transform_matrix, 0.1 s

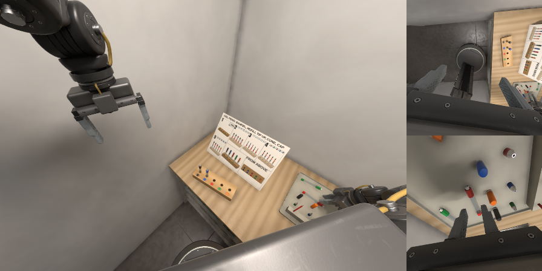R 213 -679 68, 34 13 -93, -36 93 0, 29. L 430 119 543, -8 -2 -100, 25 -97 0, 110. Base. Camera 128 -20 792, 67 -17 -72, -24 -97 0
right matrix: -0.871 -0.359 0.335 0.213 -0.334 0.933 0.131 -0.679 -0.360 0.003 -0.933 0.068; gripper: 0.029
left matrix: 0.965 0.247 -0.084 0.430 0.247 -0.969 -0.021 0.119 -0.087 -0.001 -0.996 0.543; gripper: 0.110
base: 0.000 0.000 0.000

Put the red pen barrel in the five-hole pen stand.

right matrix: -0.809 -0.454 0.374 0.212 -0.413 0.891 0.189 -0.683 -0.419 -0.002 -0.908 0.057
left matrix: 0.965 0.247 -0.085 0.430 0.247 -0.969 -0.020 0.119 -0.087 -0.001 -0.996 0.543
